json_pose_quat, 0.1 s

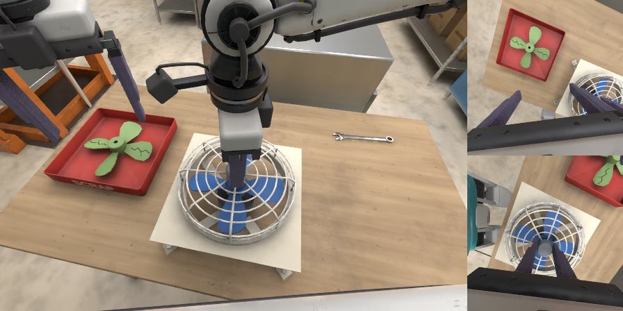R 360 -23 158, 0 0 -100, 100 2 0, 39. L 421 206 237, 0 0 -100, 26 -97 0, 128. Base. Head -4 53. Camera 144 -5 491, 60 -4 -80, -7 -100 0
{"right": {"position": [0.360, -0.023, 0.158], "rotation": [0.001, 0.700, 0.714, 0.001], "gripper": 0.039}, "left": {"position": [0.421, 0.206, 0.237], "rotation": [0.001, 0.991, 0.132, 0.002], "gripper": 0.128}, "base": [0.000, 0.000, 0.000], "head": [-0.067, 0.927]}

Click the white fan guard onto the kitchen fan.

{"right": {"rotation": [0.001, 0.700, 0.714, 0.000], "gripper": 0.061}, "head": [-0.066, 0.927]}
